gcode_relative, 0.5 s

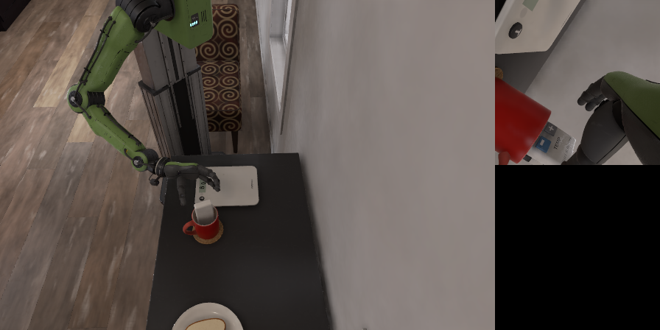R 474 -344 141, 95 -30 -1, 30 95 -3, 96, tips 15 -9 124, 21 102 125, 4 102 125, -12 101 122. Camera 953 -653 975, -42 46 -78, 73 68 0

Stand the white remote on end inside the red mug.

G91 G1 X-32.1 Y16.9 Z34.0 A0.0 B-0.2 C17.5 S96.0
M100 (ring) -0.3 2.7 -0.8
